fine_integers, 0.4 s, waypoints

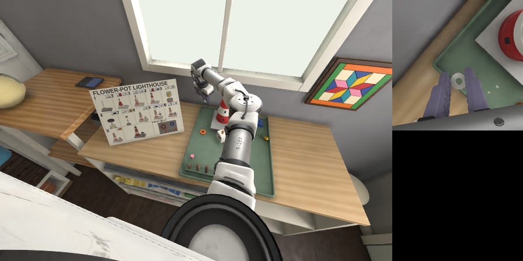R 928 194 126, 24 -13 -96, -50 -87 0, 19. Base. Camera 242 24 696, 60 20 -78, 32 -95 0
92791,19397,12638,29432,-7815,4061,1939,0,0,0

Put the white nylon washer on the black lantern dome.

89172,16260,27069,30675,-2855,4105,35,-3,1,0
